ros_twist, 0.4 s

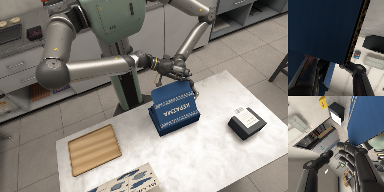R 491 127 269, 59 71 -39, -63 10 -77, 13, tips 0 -16 145, 23 11 146, 0 15 146, -23 15 147. L 546 133 105, 92 -36 -17, 33 93 -16, 0, tips 0 5 140, 23 -11 146, 0 -10 146, -23 -11 146. Base. Camera 896 -281 867, -56 24 -80, 52 85 -11

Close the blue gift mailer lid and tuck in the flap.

right_twist: {linear: {x: -0.052, y: 0.002, z: -0.094}, angular: {x: -0.05, y: -0.23, z: 0.01}}
right_gripper: {position: 0.013}
right_thumb: {thumb_x: 0.000, thumb_y: 0.000, thumb_z: 0.000}
right_index: {index_x: 0.000, index_y: 0.007, index_z: 0.001}
right_middle: {middle_x: 0.000, middle_y: 0.000, middle_z: 0.000}
right_ring: {ring_x: 0.000, ring_y: 0.000, ring_z: 0.000}
left_twist: {linear: {x: -0.001, y: 0.000, z: -0.001}, angular: {x: -0.01, y: 0.00, z: 0.00}}
left_gripper: {position: 0.000}
left_thumb: {thumb_x: 0.000, thumb_y: -0.017, thumb_z: -0.012}
left_index: {index_x: 0.000, index_y: 0.008, index_z: -0.003}
left_middle: {middle_x: 0.000, middle_y: 0.010, middle_z: -0.003}
left_ring: {ring_x: 0.000, ring_y: 0.008, ring_z: -0.003}
cmd_vel: {linear: {x: 0.000, y: 0.000}, angular: {z: 0.000}}
